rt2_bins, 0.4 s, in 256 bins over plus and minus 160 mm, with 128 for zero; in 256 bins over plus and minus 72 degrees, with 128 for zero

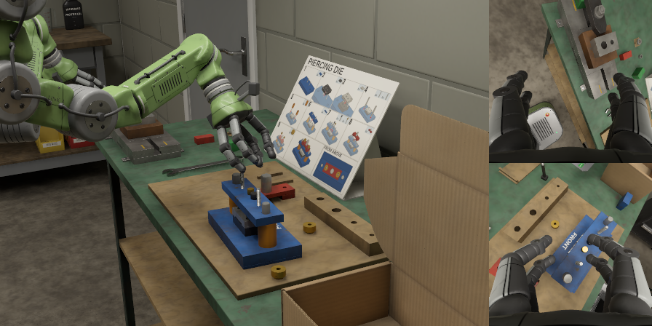R 523 -158 166, 24 -57 -78, -80 -57 17, 54, tips 18 -35 147, 18 34 147, -18 34 147, -18 -34 146. L 287 522 166, 44 21 -87, 86 -38 34, 126, tips 18 74 147, 18 -74 147, -18 -74 147, -18 74 147. Base. Camera 14 -1324 616, 36 87 -34, 92 -40 -4

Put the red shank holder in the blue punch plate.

0 158 175 110 154 153 170 140 128 128 128 128 128 128 128 128 128 128 128 128 128 128 128 128 128 128 0 128 128 128 128 128 128 128 128 128 128 128 128 128 128 128
